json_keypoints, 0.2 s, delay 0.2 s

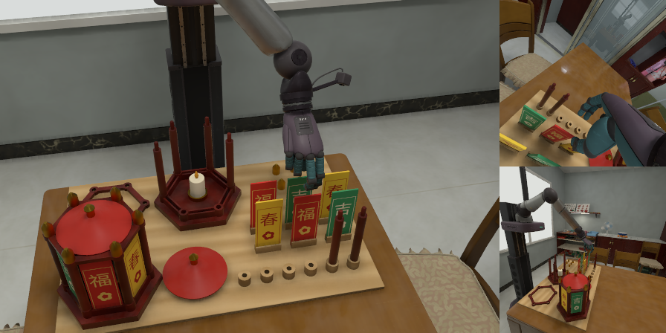R 647 162 1024, 0 0 -100, 100 0 0, 41, tips 15 19 124, 24 75 126, 6 75 125, -10 40 66, -21 39 59. Base. Camera 1427 -115 1756, -74 15 -65, 19 98 0
{"arm": {"points": [647.7, 161.9, 1144.3, 616.8, 161.8, 1024.4, 677.8, 161.5, 1024.2], "thumb": [15.2, 18.6, 124.3], "index": [24.0, 74.6, 125.6], "middle": [6.2, 74.6, 125.3], "ring": [-9.6, 40.3, 66.0], "little": [-21.4, 38.8, 59.3]}, "base": [0.0, 0.0, 0.000]}

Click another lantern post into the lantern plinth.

{"arm": {"points": [721.6, 211.8, 1129.0, 691.3, 211.9, 1008.9, 752.6, 211.6, 1009.1], "thumb": [15.3, 18.7, 124.4], "index": [23.9, 74.7, 125.5], "middle": [6.2, 74.7, 125.3], "ring": [-9.7, 40.5, 65.3], "little": [-20.8, 38.8, 59.0]}}
